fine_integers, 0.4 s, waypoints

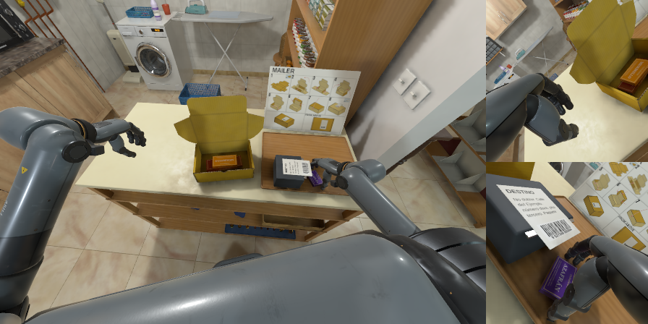R 399 -402 863, 0 7 -100, 100 7 1, 87, tips 16 -5 124, 28 99 125, 6 99 125, -17 98 121. L 516 248 1084, 8 -3 -100, -90 42 -9, 26, tips 16 -25 124, 25 -68 125, 6 -68 124, -15 -69 121. Base. Head -12 55. Camera 121 -15 1478, 56 -12 -82, -21 -98 0
39939,-40196,86272,-21098,-22635,-858,8741,1645,-518,12363,2831,9856,12493,560,9888,12464,-1720,9832,12109,51582,24828,108361,-16616,26023,-1116,2629,1637,-2523,12355,2542,-6783,12457,560,-6820,12447,-1452,-6858,12083,0,0,0,-2088,9586

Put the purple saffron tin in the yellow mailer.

39952,-40200,86262,-21081,-22623,-852,7704,1645,-18,12363,2820,9333,12501,560,9390,12463,-1710,9220,12108,51596,24825,108352,-16618,26026,-1114,2653,1641,-2492,12361,2498,-6792,12454,560,-6814,12450,-1478,-6851,12087,0,-2,-2,-2118,9568
